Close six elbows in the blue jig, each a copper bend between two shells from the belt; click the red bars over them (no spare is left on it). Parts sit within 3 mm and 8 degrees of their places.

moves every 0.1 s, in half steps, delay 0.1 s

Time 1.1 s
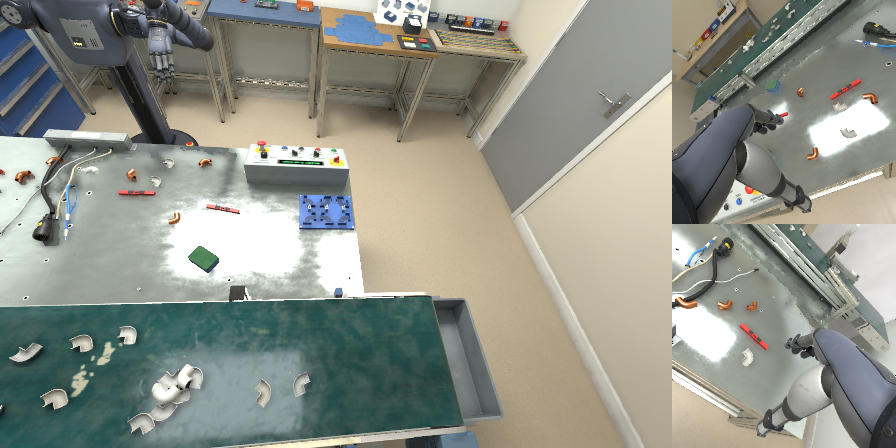C557 R157683507500600500514500401096t515488623i521606624m504606625r487607622l472604602e107637597 L360663514500600500486500599096t515512623i521394624m504394625r487393622l472396602e373668595

hold
B501500502
B502500508
B505500516
B507500524
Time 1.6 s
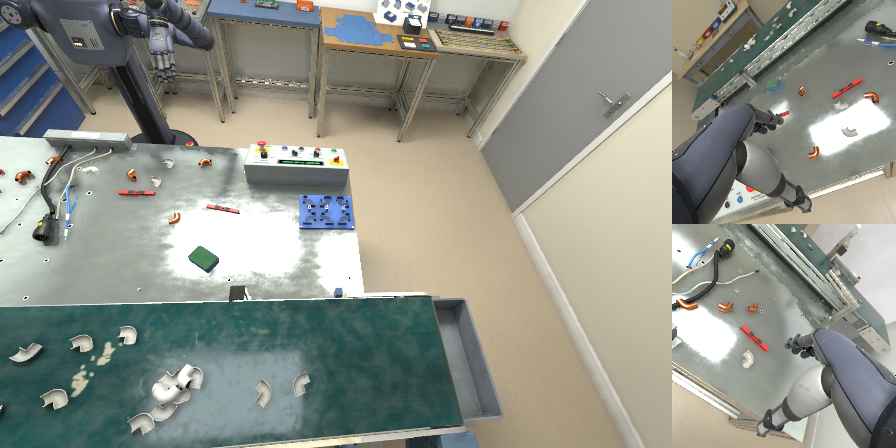C557 R158683505500600500516500401096t515488623i521606624m504606625r487607622l472604602e107637596 L361663516500600500485500599096t515512623i521394624m504394625r487393622l472396602e373668595

B509500531
R504500499 L503500501 B512500538
B514501545
B516501552
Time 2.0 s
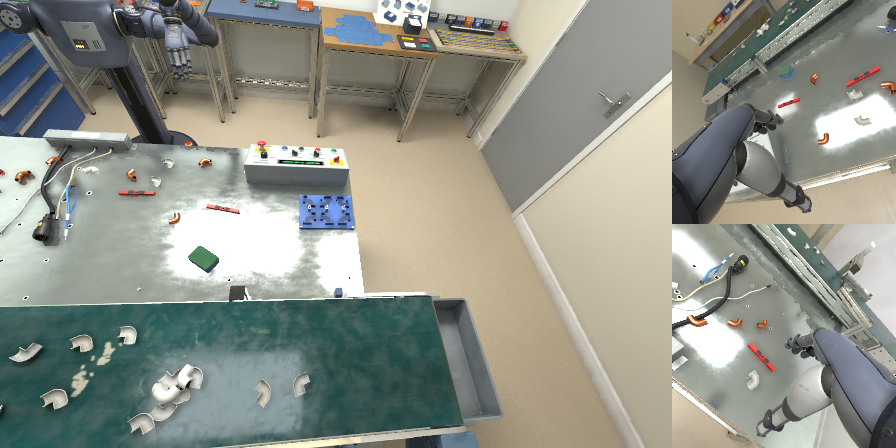C557 R173683493500600500526500403096t515488623i521606624m504606625r487607622l472604602e111637580 L373663525500600500475500597096t515512623i521394624m504394625r487393622l472396602e377668604

R502500499 L503502501 B518501557
B519501562
B520501567
B522501571
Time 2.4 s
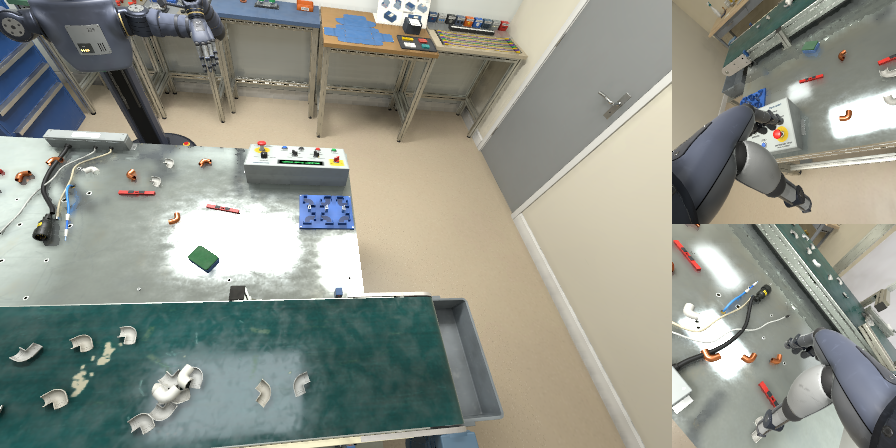C557 R200683476500600500543500410096t515488623i521606624m504606625r487607622l472604602e123637551 L392663544500600500457500590096t515512623i521394624m504394625r487393622l472396602e380668622

L501500502 B523502575
R502500499 B524502578
B525502578
B525502579
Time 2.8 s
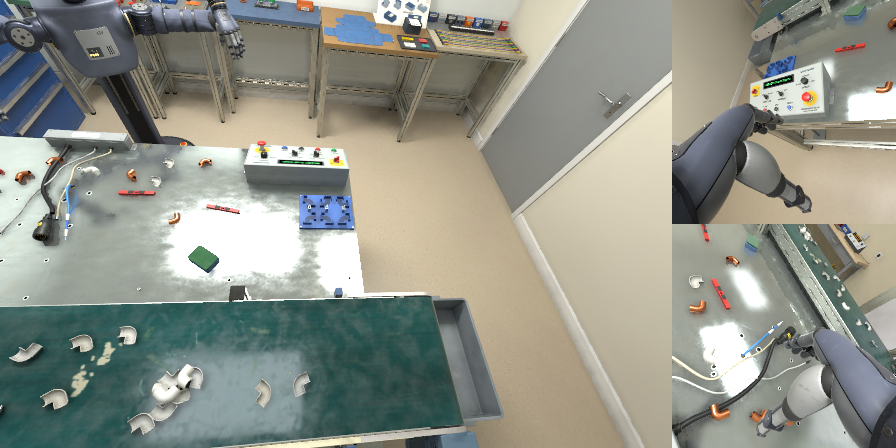C557 R239683462500600500563500422096t515488623i521606624m504606625r487607622l472604602e147637518 L410663573500600500437500578096t515512623i521394624m504394625r487393622l472396602e380668646

B525502581
B525502581
L501500502 B525502580
B525502579
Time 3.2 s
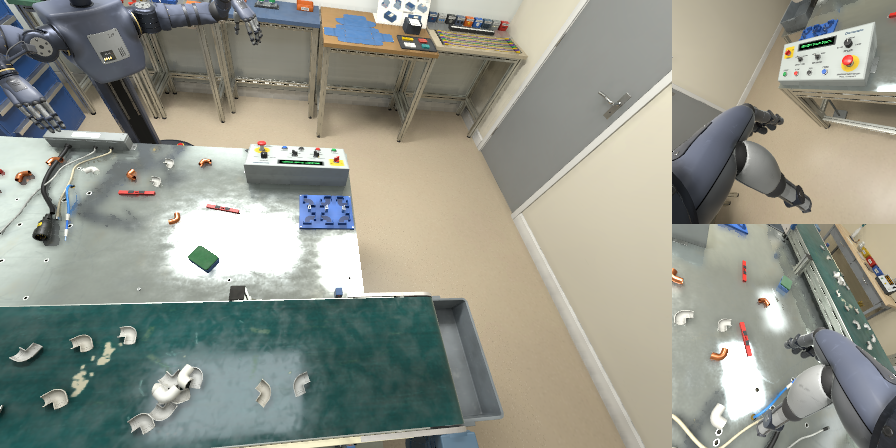C557 R284683457500600500580500440096t515488623i521606624m504606625r487607622l472604602e180637488 L421663607500600500420500560096t515512623i521394624m504394625r487393622l472396602e374668670

B524502576
B522502573
B521502569
B520502565
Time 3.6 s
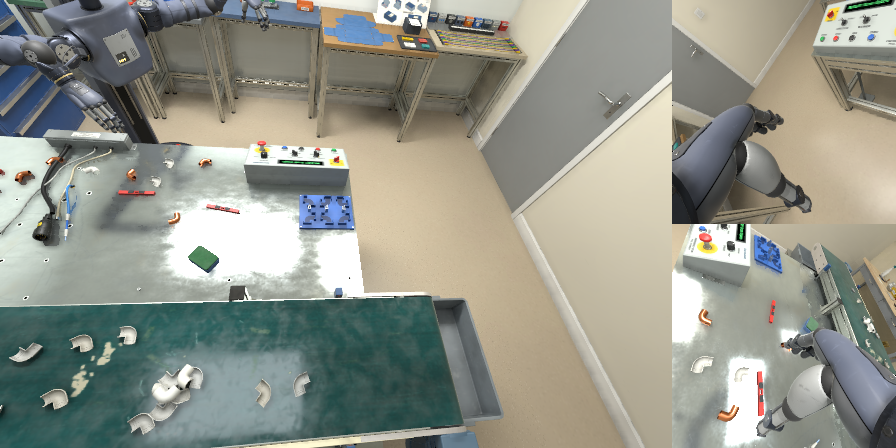C557 R325683463500600500592500461096t515488623i521606624m504606625r487607622l472604602e217637468 L423663641500600500408500539096t515512623i521394624m504394625r487393622l472396602e363668691

B519502559
B517501553
B515501547
L499498498 B513501543
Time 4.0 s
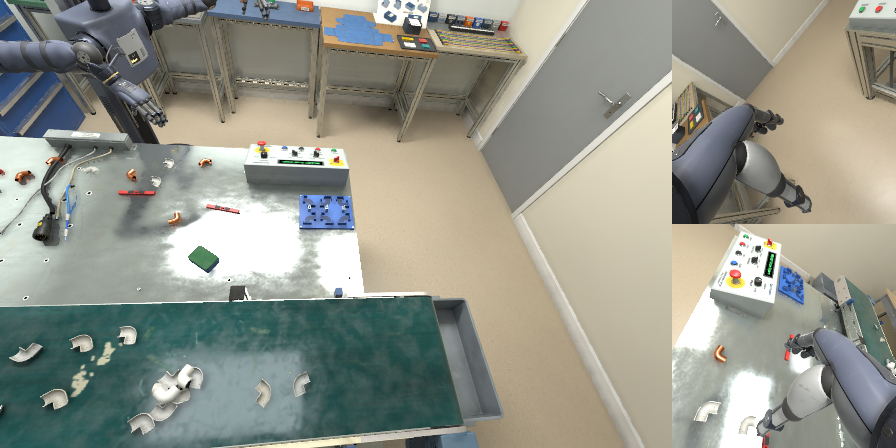C557 R355683474500600500597500478096t515488623i521606624m504606625r487607622l472604602e250637460 L420663666500600500403500523096t515512623i521394624m504394625r487393622l472396602e351668706

B511501537
B508501528
R497500499 L499500498 B506501520
B504501513
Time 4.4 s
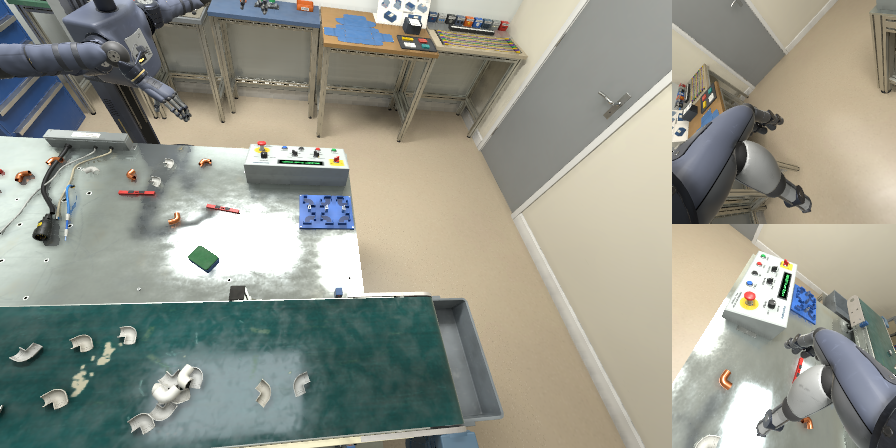C557 R371683482500600500599500488096t515488623i521606624m504606625r487607622l472604602e269637457 L416663680500600500401500512096t515512623i521394624m504394625r487393622l472396602e342668713

R497500497 L499498496 B502501507
B497501503
B489501502
B481501505
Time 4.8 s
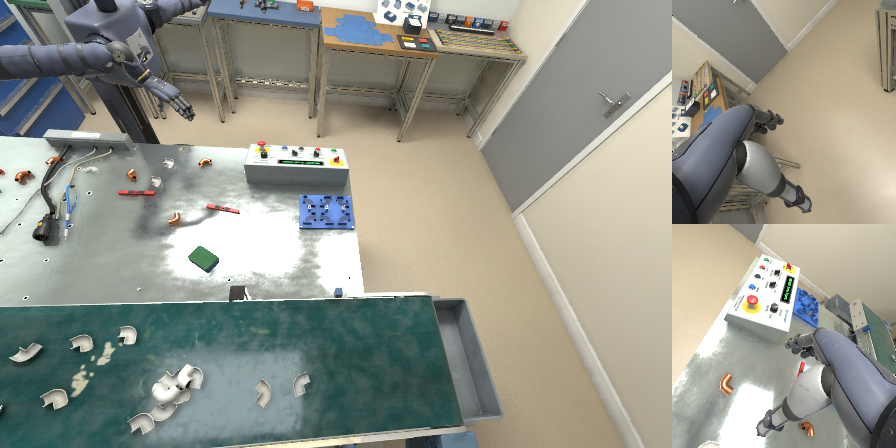C557 R372683483500600500599500489096t515488623i521606624m504606625r487607622l472604602e273637457 L415663682500600500401500511096t515512623i521394624m504394625r487393622l472396602e340668715

B474500509
B467500513
B460500513
R498498501 B453500513
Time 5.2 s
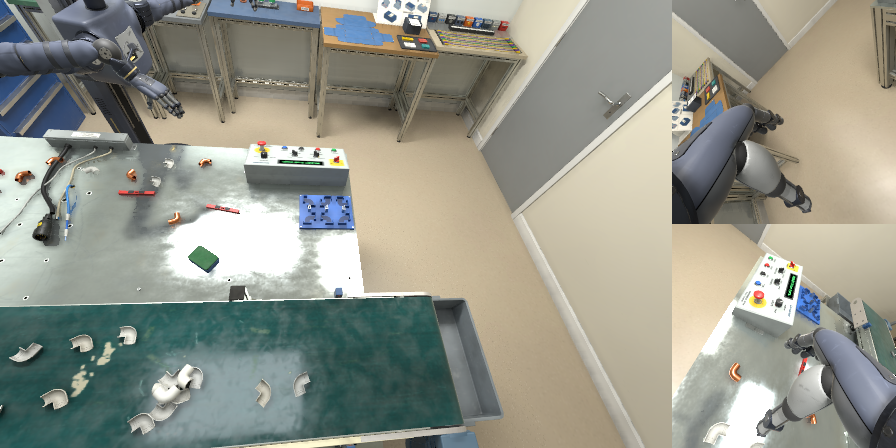C557 R361683486500600500600500490096t515488623i521606624m504606625r487607622l472604602e263637458 L401663685500600500400500510096t515512623i521394624m504394625r487393622l472396602e329668716

B448499515
B443499516
B439499515
B435499514
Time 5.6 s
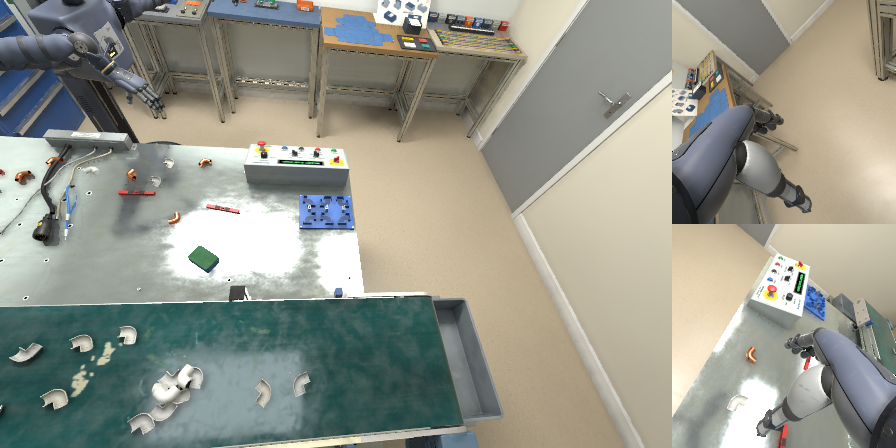C557 R340683491500600500600500494096t515488623i521606624m504606625r487607622l472604602e244637460 L374663691500600500400500507096t515512623i521394624m504394625r487393622l472396602e302668720

B432498516
B431498516
B430498514
B430498512
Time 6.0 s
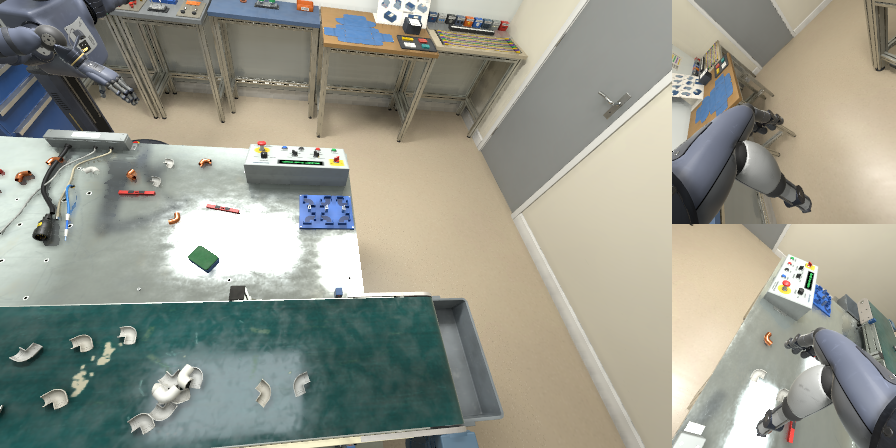C557 R314683497500600500600500498096t515488623i521606624m504606625r487607622l472604602e220637462 L339663698500600500400500502096t515512623i521394624m504394625r487393622l472396602e267668724

B431498512
B434498511
B437499510
B440499508
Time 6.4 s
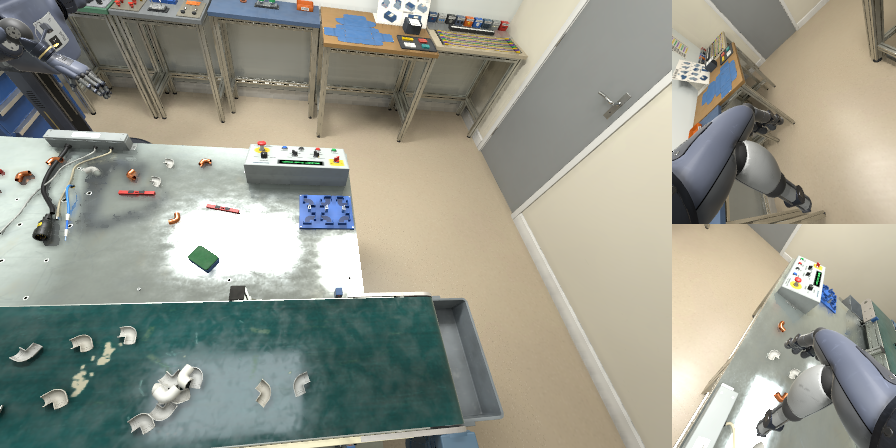C557 R288683501500600500600500502096t515488623i521606624m504606625r487607622l472604602e195637463 L304663704500600500400500498096t515512623i521394624m504394625r487393622l472396602e231668727

B444499508
B450499508
B456499507
B462499506
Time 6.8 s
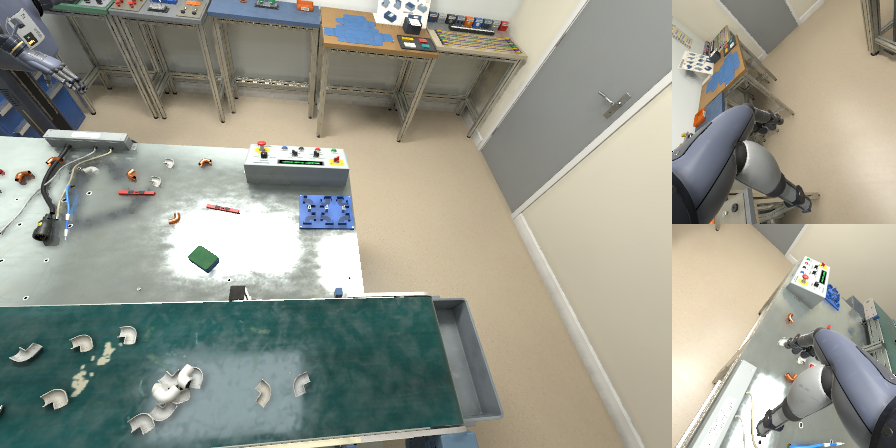C557 R266682504500600500600500505096t515488623i521606624m504606625r487607622l472604602e174637463 L277663706500600500400500495096t515512623i521394624m504394625r487393622l472396602e202668727

B469499504
B477499502
B484499501
B492499500
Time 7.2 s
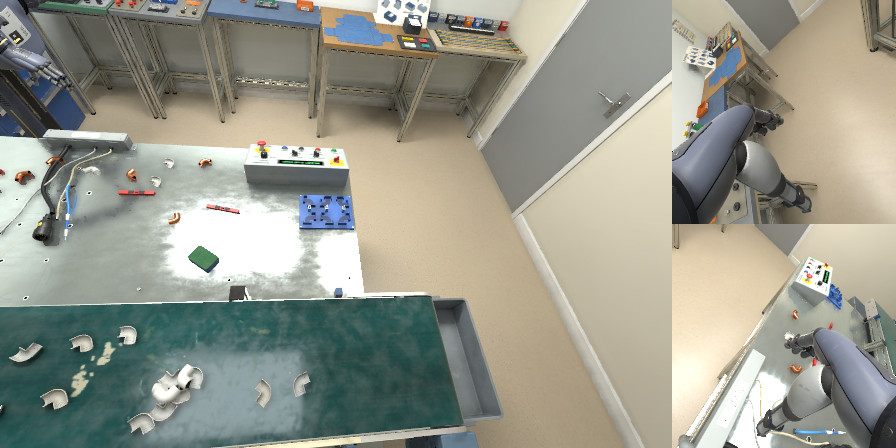C557 R255682505500600500600500506096t515488623i521606624m504606625r487607622l472604602e162637462 L263663708500600500400500494096t515512623i521394624m504394625r487393622l472396602e185668727

hold
hold
hold
hold
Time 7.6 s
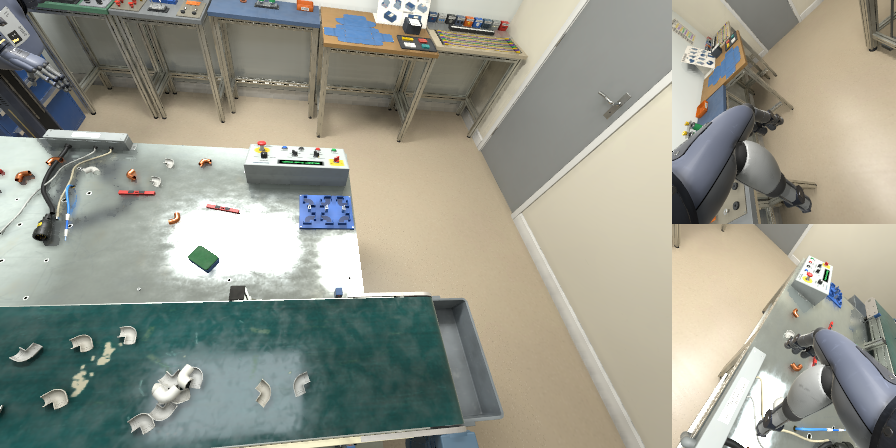C557 R254683504500600500600500506096t515488623i521606624m504606625r487607622l472604602e160637462 L263663707500600500400500494096t515512623i521394624m504394625r487393622l472396602e184668727

hold
hold
hold
hold
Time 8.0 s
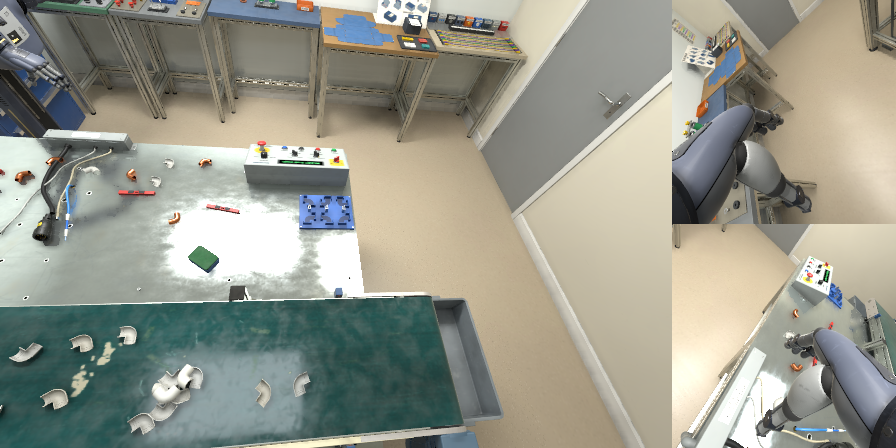C557 R254683505500600500600500506096t515488623i521606624m504606625r487607622l472604602e160637462 L262663708500600500400500494096t515512623i521394624m504394625r487393622l472396602e184668727

hold
B500500500
R500496500 L500496500
R500486500e500486500 L500486500e500486500
R500474500e500472500 L500474500e498472501
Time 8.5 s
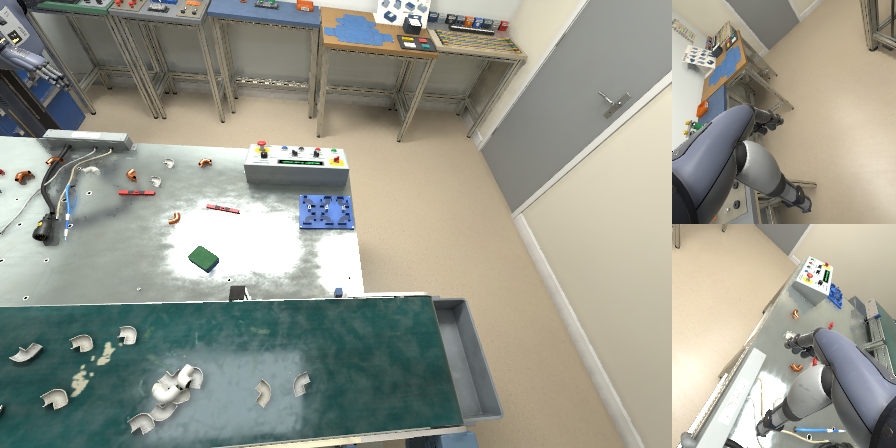C557 R254682505500600500600500506096t515488623i521606624m504606625r487607622l472604602e160637462 L262662708500600500400500494096t515512623i521394624m504394625r487393622l472396602e184668727

R500464500e500462500 L500464500e498462501
R498454501e500458500 L498454501e504458499
R500446500e498456501 L500448500e507454497
R500454500e500458500 L500454500e504458499
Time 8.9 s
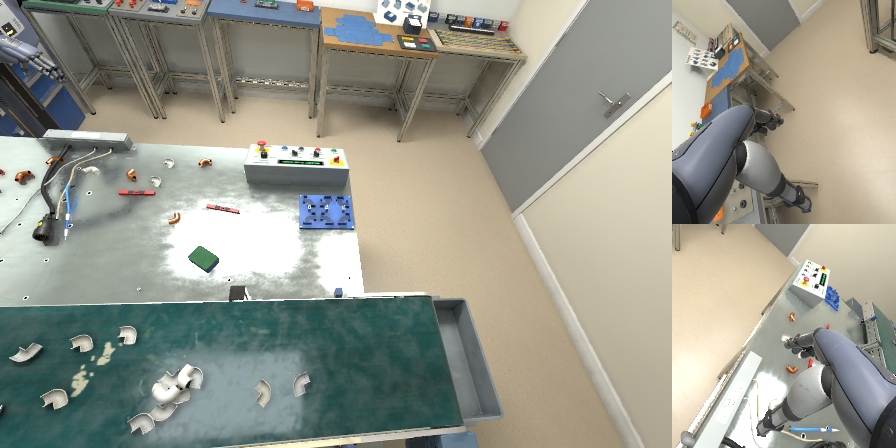C557 R254673505500600500600500506096t515488623i521606624m504606625r487607622l472604602e160629462 L262653708500600500400500494096t515512623i521394624m504394625r487393622l472396602e184660727

R500460500e500460500 L499458498e500460500
R500460500e500460500 L499460498e500460500
R499460498e500460500 L500460500e500460500
R499460498e500460500 L500460500e500460500
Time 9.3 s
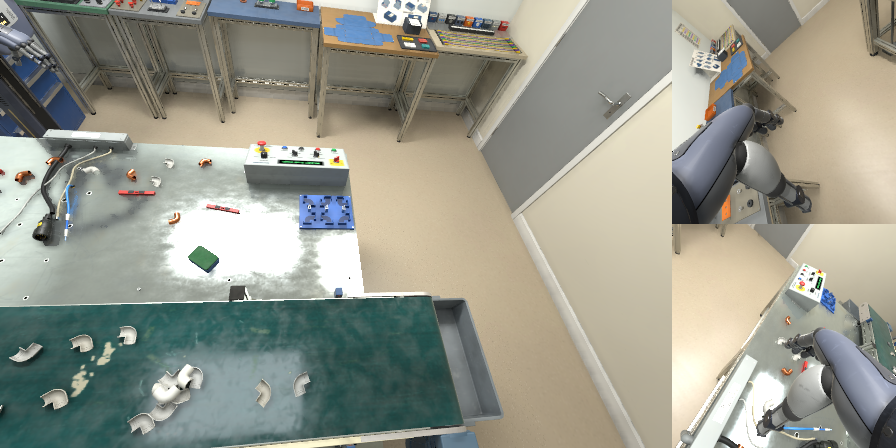C557 R254663505500600500600500506096t515488623i521606624m504606625r487607622l472604602e160620462 L262643708500600500400500494096t515512623i521394624m504394625r487393622l472396602e185651727

R500460500e500460500 L500460500e500460500
R500462500e500460500 L500462500e498460501
R500462500e500460500 L500460500e498460501
R500460500e500460500 L500460500e500460500
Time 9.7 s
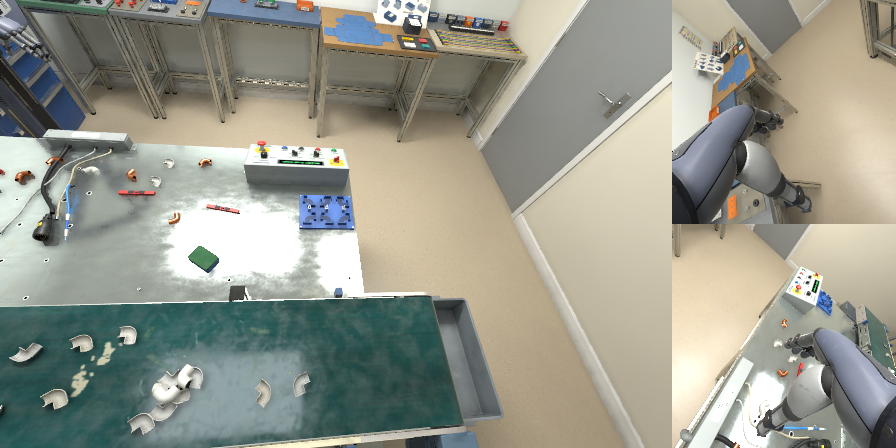C557 R254654505500600500600500506096t515488623i521606624m504606625r487607622l472604602e160611462 L262635708500600500400500494096t515512623i521394624m504394625r487393622l472396602e184642727

R500460500e500460500 L500460500e500460500
R500462500e500460500 L500462500e500462500
R500468500e499464498 L500468500e494464502
R500480500e501472497 L500480500e493472503
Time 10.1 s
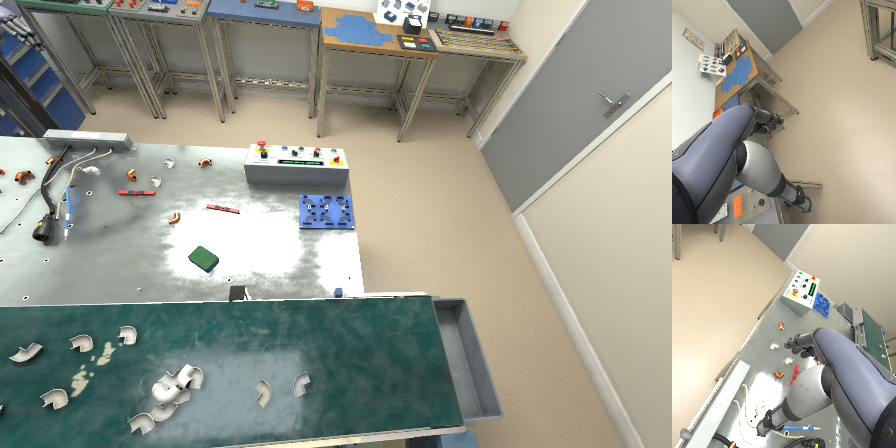C557 R254646505500600500600500506096t515488623i521606624m504606625r487607622l472604602e160602462 L263626708500600500400500494096t515512623i521394624m504394625r487393622l472396602e184633727

R500492500
hold
L500498500
hold
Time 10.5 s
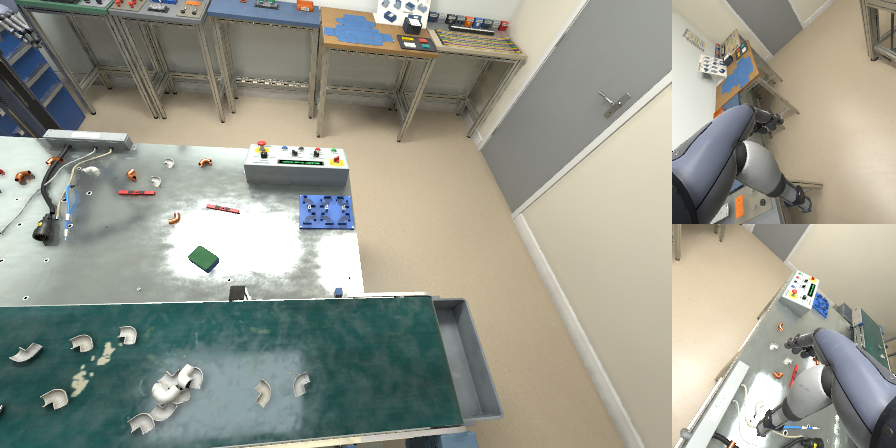C557 R254644505500600500600500506096t515488623i521606624m504606625r487607622l472604602e160599462 L262625708500600500400500494096t515512623i521394624m504394625r487393622l472396602e183630727

hold
hold
Ri499500500m500491500r500498500
Ri497500500m500470494r500475500l501490505
Ri495500500m501448474r501445484l504460505
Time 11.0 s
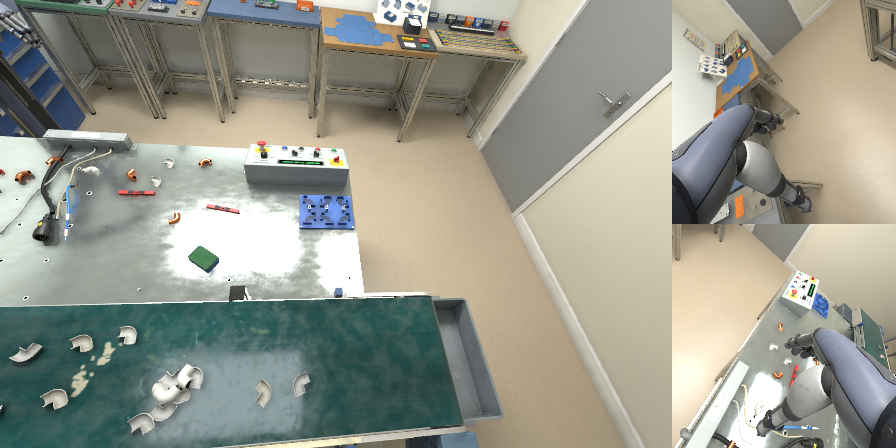C557 R254644505500600500600500506096t515488623i520606624m504600625r487604622l472604602e160599462 L262624708500600500400500494096t515512623i521394624m504394625r487393622l472396602e184630727

Ri495500500m502451454r502442458l507438483
Rm502473459r502465448l506451456
Rr501489468l503479458
Rm500499493l500499479
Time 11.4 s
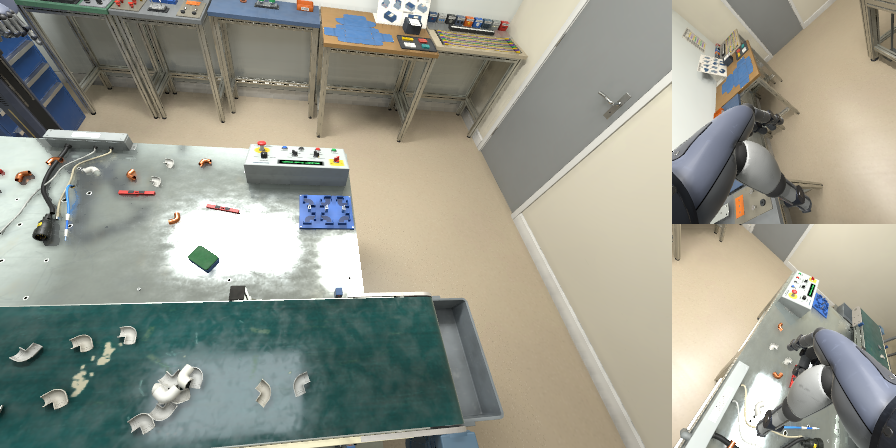C557 R254644505500600500600500506072t515488623i515605624m506544578r489540574l479538575e160599462 L262624708500600500400500494096t515512623i521394624m504394625r487393622l472396602e184630727

Rr501500498l500500494
Rr501500498l501500498
Rr500500498l501500498
Rt500501500i500498501r500501497l500501497
R504496494502498499500t500509502i500485502 L499498492499504498500
R514492486505494496500t500513501i500483501 L498496479499510496500
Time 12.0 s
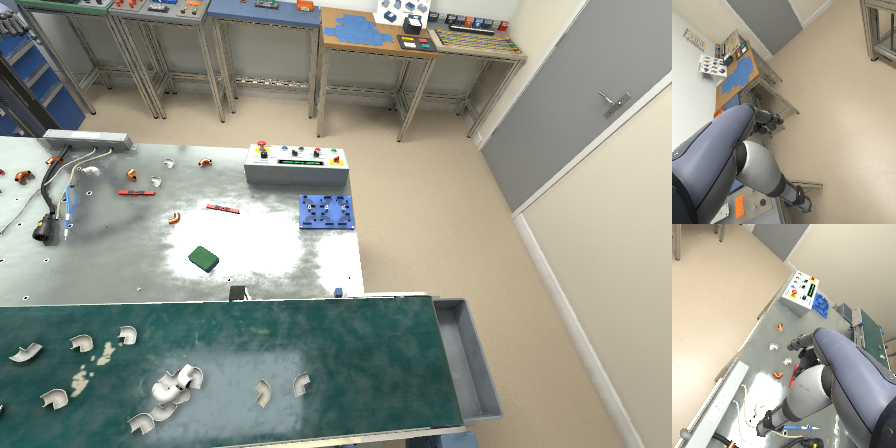C557 R254644505500600500600500506072t515488623i515605624m506544575r490540568l479539561e160599462 L262624708500600500400500494096t515512623i521394624m504394625r487393622l472396602e184630727

R532484468510488492500t500514501i500488500 L498490453494520491500
R554476446516480487500t500511500i500490500 L496484422490532487500
R567472430520476485500t500511500i500487500 L496486400488540486500
R571474420523476487500t500512500i500488500e539544491 L497492391485544484500
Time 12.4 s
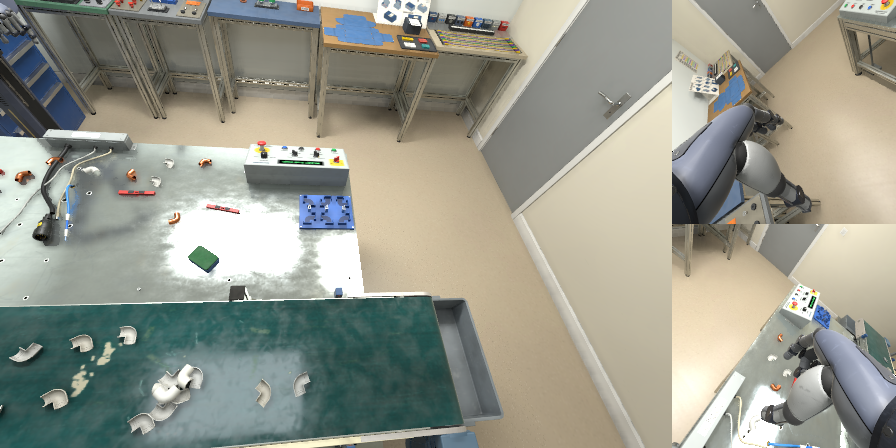C557 R261640498506600508599493515046t515504625i515586625m506544575r490541566l479539560e162608459 L262622697506600495401506509096t515512623i521394624m504394625r487393622l472396602e184631727

R566488413523482487500t500511500e536520498 L498512393482546483500
R544514407522492489500t500510500i500495500e522534495 L496550405479550485500
R514536417517502495500t500500499e509570490 L495574424478548487500
R486544454507510501500t501515497i502480496m500500498r500500498l500500498e507626491 L497568454481536490500e480526504
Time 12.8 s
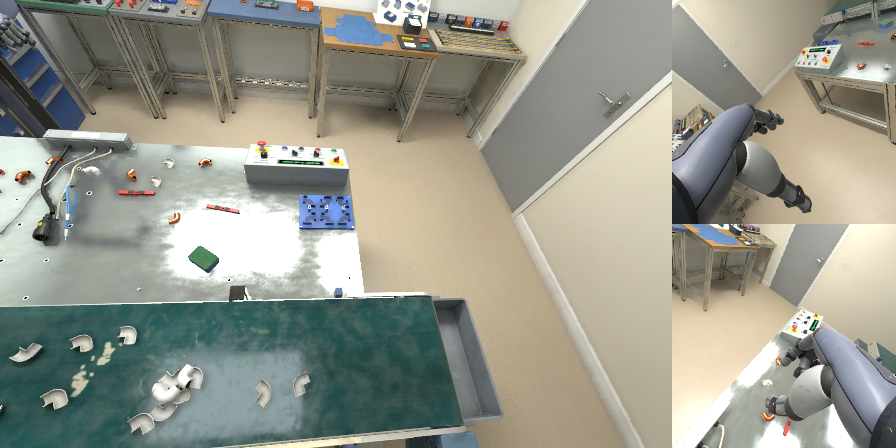C557 R275639480512596527595481526027t515518625i515575625m506544575r490541566l479539560e170616457 L262626673513597480411521542096t515512623i521394624m504394625r487393622l472396602e184636727

R473542487500518504500t500503500i500498500m501500500r499500500l500499500e513658501 L499556477486524493500e469522508
R471538499498522505500t501516497i502486496m500500499r500500499l500500499e509632511 L498554486487522494500
R466542496497522508500t499497501i499508501m500500501r500500501l500500501 L499556487488522496500
R451552502494532511500 L502572484486528497500
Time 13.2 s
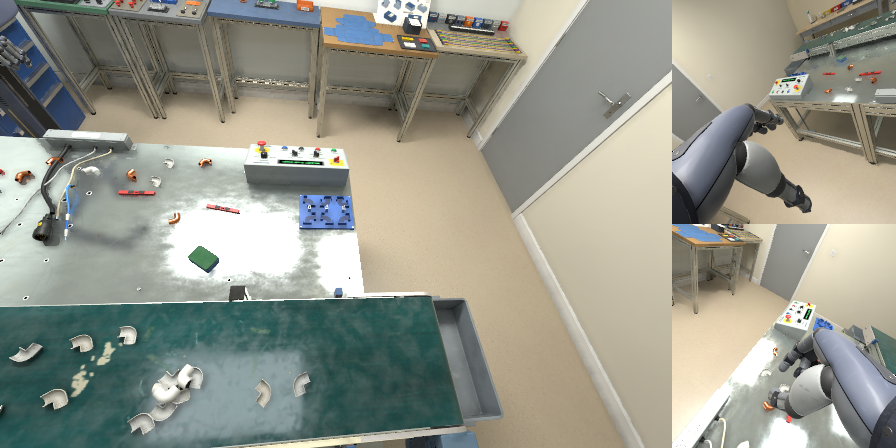C557 R271648473514595529597482514012t516527623i516564624m506544574r490540566l478539559e171645457 L261639665513593466425532558096t515512623i521394624m504394625r487393622l472396602e178643729

R429572505488550518500i498510502 L503602475480542497500
R413584505485564521500 L501616471475548497500
R412582505481570523500 L502610473478544498500
R419574507480568521500 L503586480482534499500
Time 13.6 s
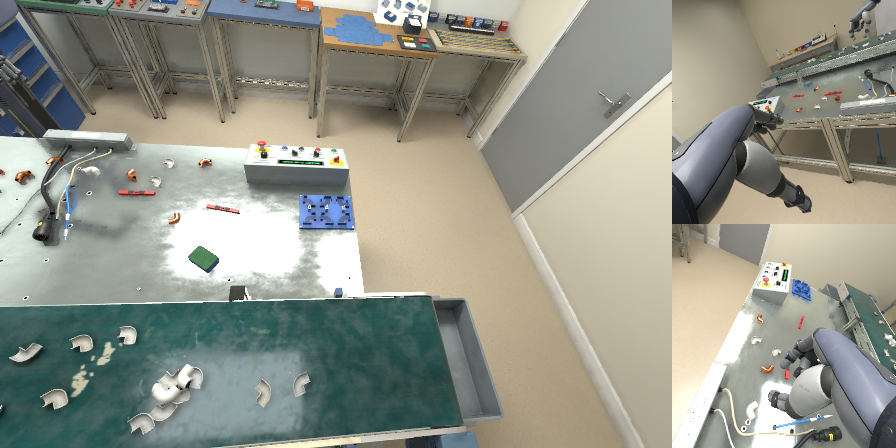C557 R256664473511598518598493480019t515523624i515571625m506544574r490540566l478539560e163666463 L261660659503587450444543571096t515512623i521394624m504394625r487393622l472396602e179655725

R428564508481560518500 L501556487489522500500
R445548507484546515500 L501528491496512500500
R464530506489530509500 L500510496
R482516503493518505500
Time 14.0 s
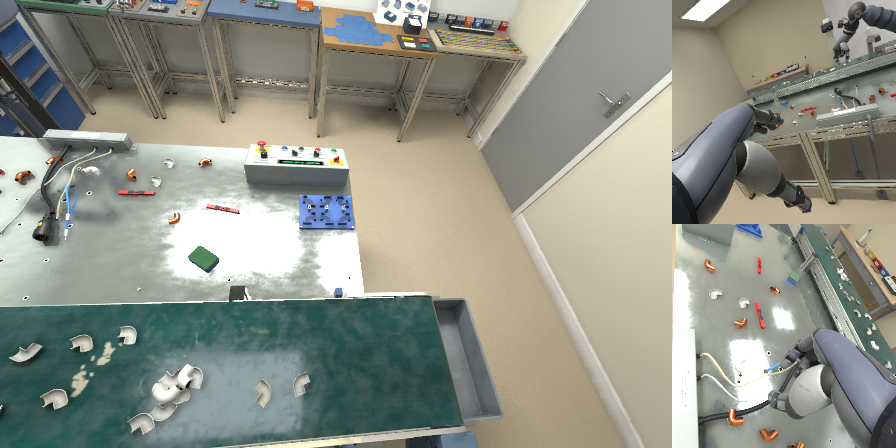C557 R240678473502600503580500440020t515523624i515571625m506544574r490540566l478539560e153672467 L261673656493581442459550576096t515512623i521394624m504394625r487393622l472396602e183665720

hold
R499500503
hold
hold
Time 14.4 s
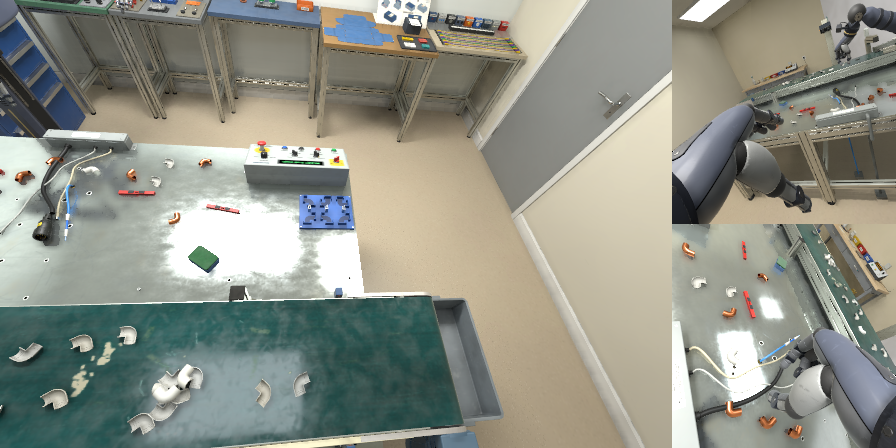C557 R237681474500600500575500434020t515523624i515571625m506544574r490540566l478539560e153672467 L262673656493581442459550576096t515512623i521394624m504394625r487393622l472396602e183665720

R489492494502502499500
R474486489506508500500e485506506
R447478480510516498500e464498506
R422472471513522499500e439490505
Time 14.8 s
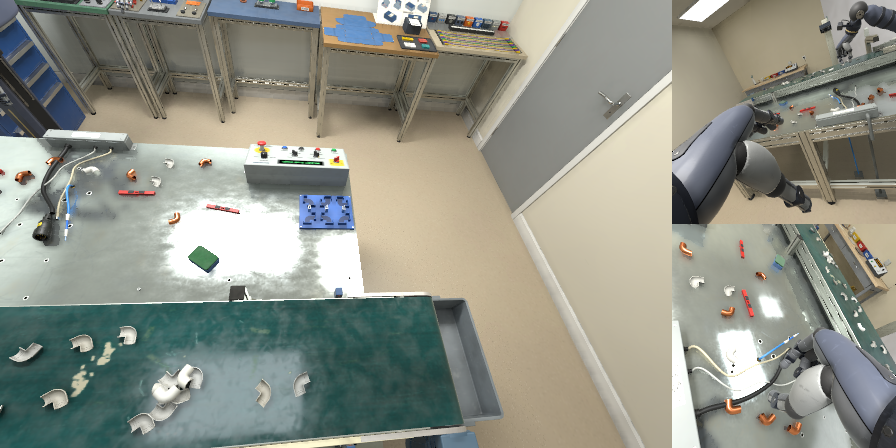C557 R235679473500600502573501432020t515523624i515571625m506544574r490540566l478539560e151673467 L262673656493582443459550576096t515512623i521394624m504394625r487393622l472396602e183665720

R401474464515528500500e416484512 Le500494504
R387482459513530501500e398480524
R384506458510530503500e392498543 L498500501
R389532461508530503500e405522564
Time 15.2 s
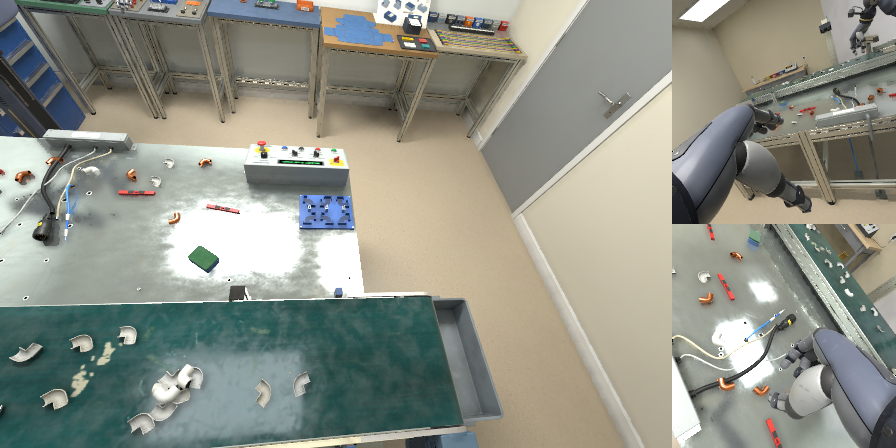C557 R214674465503599512558508419020t515523624i515571625m506544574r490540566l478539560e133670471 L262673656493581442459550576096t515512623i521394624m504394625r487393622l472396602e183664720

R407566468504528505500
R428594475500528506500
R443612482498528505500e447544593
R454618488495526504500e461544591
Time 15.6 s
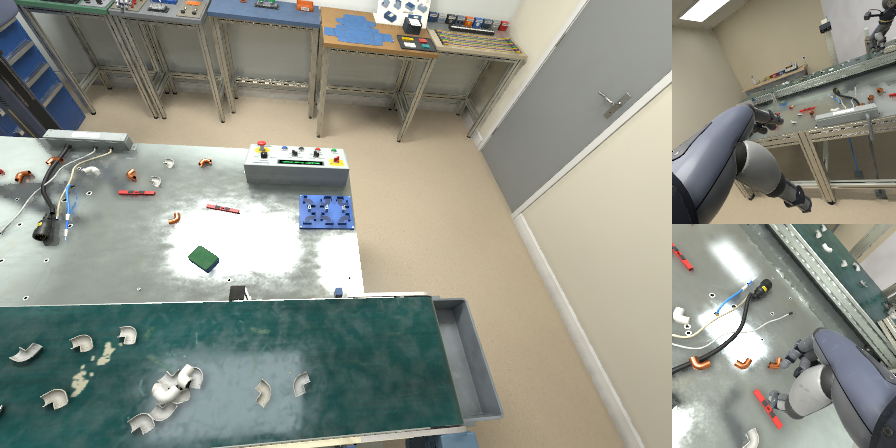C557 R193687458503599515538513409020t515523624i515571625m506544574r490540566l478539560e114677487 L261673656493581442459550576096t515512623i521394624m504394625r487393622l472396602e183664720

R457618489491526506500e466534587
R454618488490526506500
R450616488489526504500e475518577
R450614488489526504500e478514569
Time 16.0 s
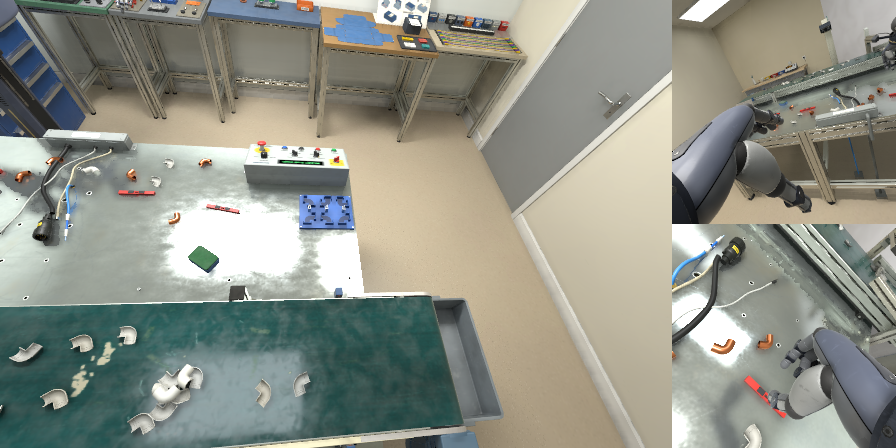C557 R183714455501600510519509402020t515523624i515571625m506544574r490540566l478539560e106685507 L261673656493582443459550576096t515512623i521394624m504394625r487393622l472396602e183664720

R452602489491522504500e491516562
R459588490490518502500e501520556
R471562492492514501500e505516539
R483536496496508500500
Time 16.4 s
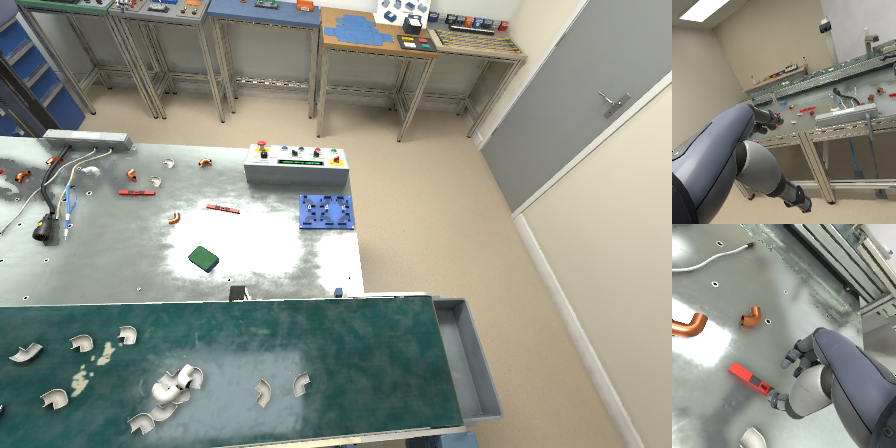C557 R172736452500600502502502400020t515523624i515571625m506544574r490540566l478539560e104689521 L261673656493582443459550576096t515512623i521394624m504394625r487393622l472396602e183664720

R493516499498504501500
hold
hold
hold
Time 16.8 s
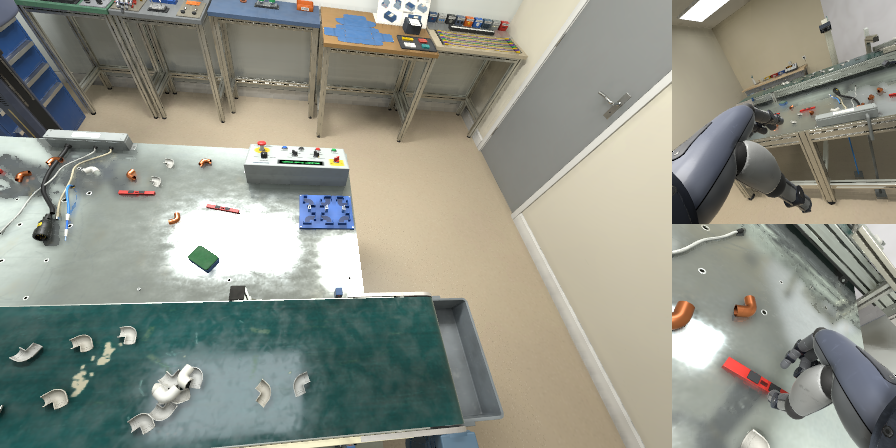C557 R170741452500600500498500400020t515523624i515571625m506544574r490540566l478539560e105690524 L261673656493582442459550576096t515512623i521394624m504394625r487393622l472396602e183664720

R500500500
R500502500
R503514501499502498500
R507528501
R505540502
R503544501
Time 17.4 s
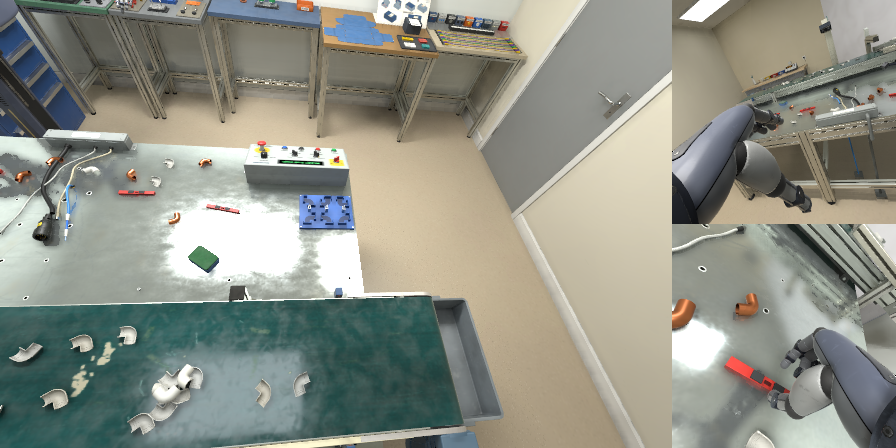C557 R171744452500600500497500400020t515523624i515571625m506544574r490540566l478539560e106692525 L261673656493581442459550576096t515512623i521394624m504394625r487393622l472396602e183664720

R500536500
R498524501
R498514501
R501512502
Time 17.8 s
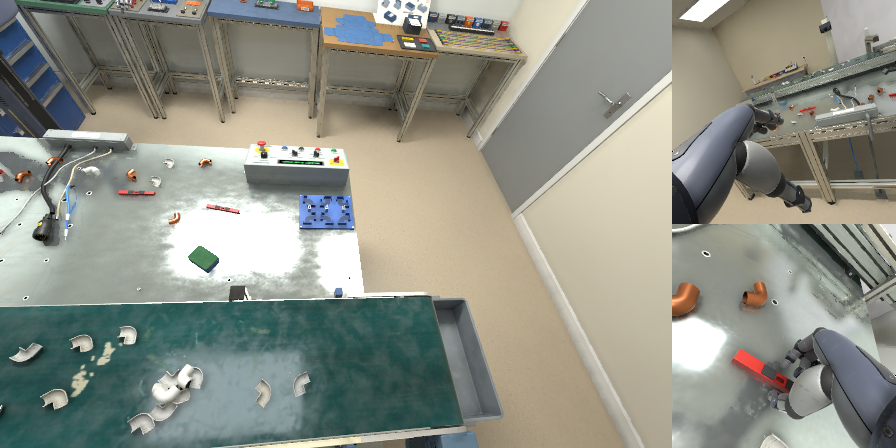C557 R171752452500600500497500400020t515523624i515571625m506544574r490540566l478539560e108694526 L261673656493581442459550576096t515512623i521394624m504394625r487393622l472396602e183664720

R500514500
R500516500t501499500
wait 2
Rt501499501
Rt501501501i501500501
R499514503t501507499i501493499m500500498r500500498l501500498
R501508502t502513497i502487497m500500497r500500497
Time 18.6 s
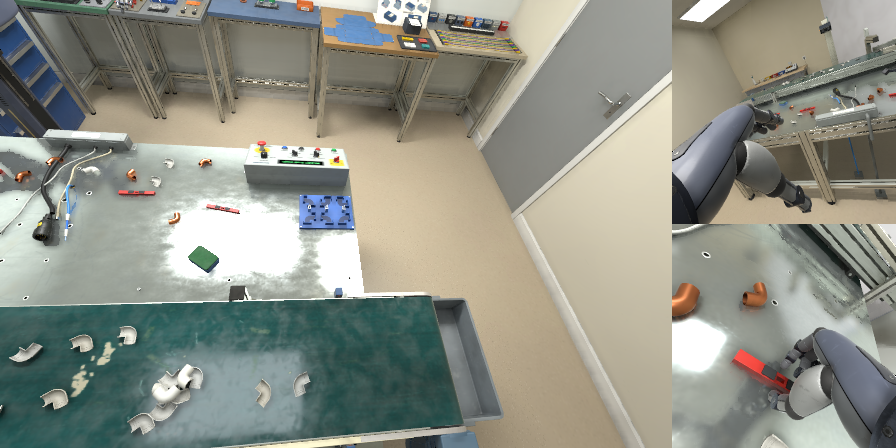C557 R171752452501600499497499400020t514523624i515571625m506544574r490540566l478539560e108694526 L261673656493581442459550576096t515512623i521394624m504394625r487393622l472396602e183664720

R501502504t501511498i501489498m500500497r500500497l501500497
R503498501m500500497r500500497
Rt500499501i500502501m500500497r500500497l501500497
Rt500499501i500501501m500500497r500500497
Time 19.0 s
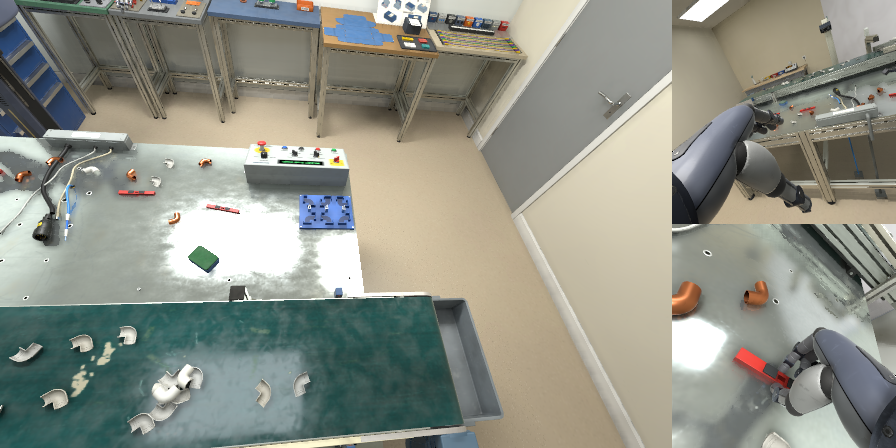C557 R171752452500600500497500400005t516532623i516561624m506544571r490540563l479539557e108694527 L261673656493582443459550576096t515512623i521394624m504394625r487393622l472396602e183664720

R500498500t500501500i500499500m500500497r500500497l500500498
Rt500502500m500500497r500501498l500501499
R499496498t500502500i500498500l500501499
R500476496t500502500r499501499l500501499e491492489
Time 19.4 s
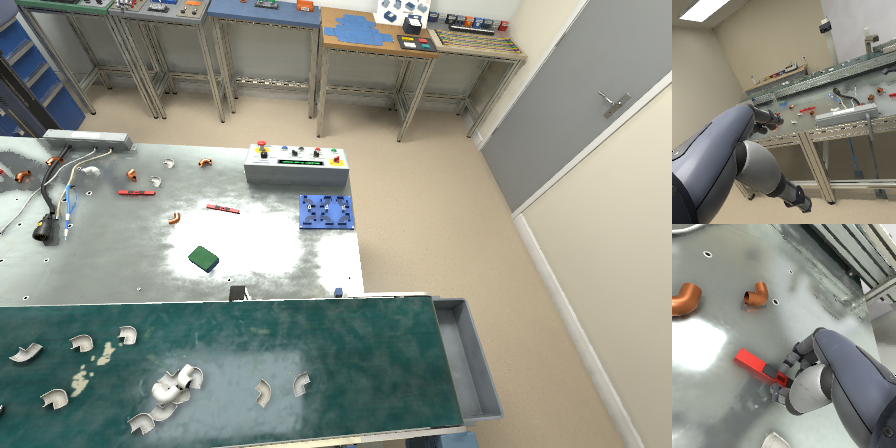C557 R171752452500600500497500400006t516532623i516561624m506544567r490540559l479540554e108694527 L261673656493581442459550576096t515512623i521394624m504394625r487393622l472396602e183664720

R501452487i500498500e488486475
R501436454t500503499i500497499e496484448
R505432416r500501500e507482422
R507452389e522482409
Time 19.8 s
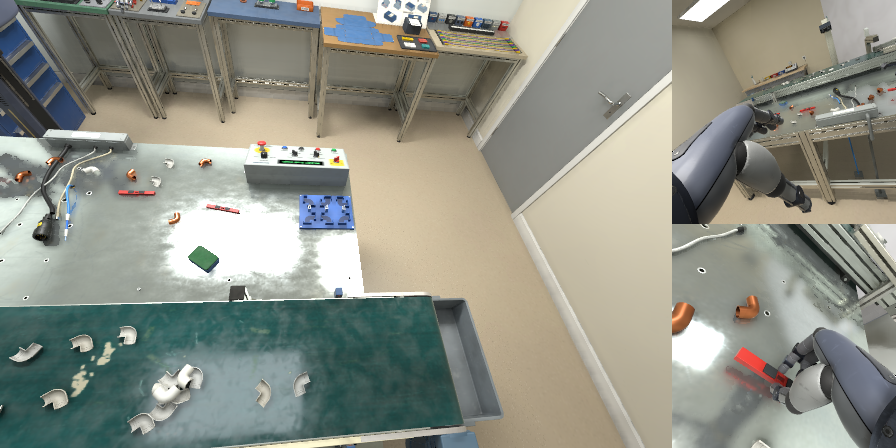C557 R172742447501600500497500400005t516532623i516561625m506544566r490541559l479541553e107692521 L261673656493581442459550576096t515512623i521394624m504394625r487393622l472396602e183664720

R507478379e532484409
R506500387e538490422
R507512405e538494439
R504514434e529496460
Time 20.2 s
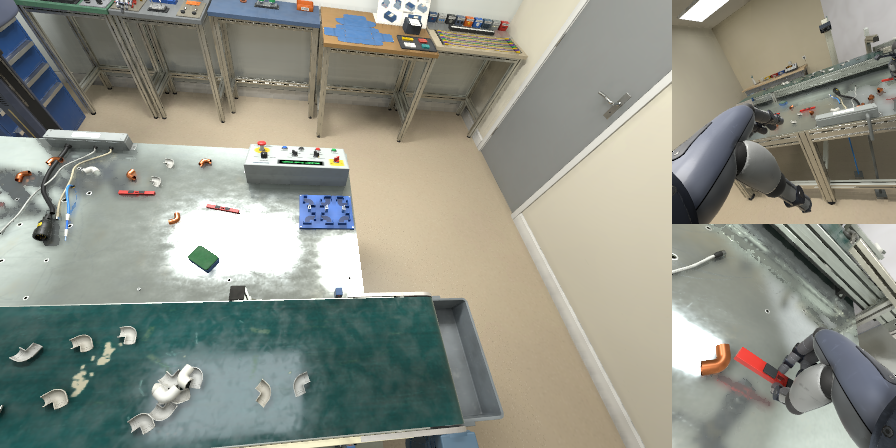C557 R173736423500600501497501400005t516533623i516561624m506544566r490542559l479541553e113688501 L261673656493582443459550576096t515512623i521394624m504394625r487393622l472396602e183664720

R501508461e519498477
R500504483e507500491
hold
hold
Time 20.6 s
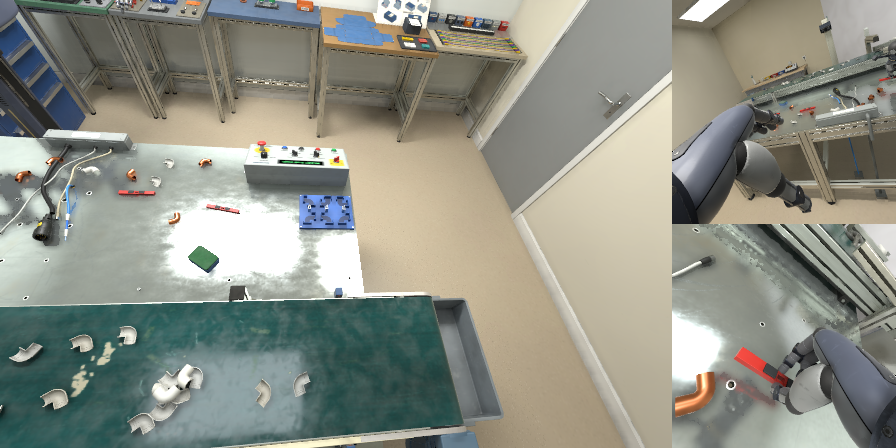C557 R174738412500600501497501400005t516533623i516561624m506544566r490542559l479541553e118687495 L261673656493582443459550576096t515512623i521394624m504394625r487393622l472396602e183664720

R500500500
hold
B502500500
B505500500
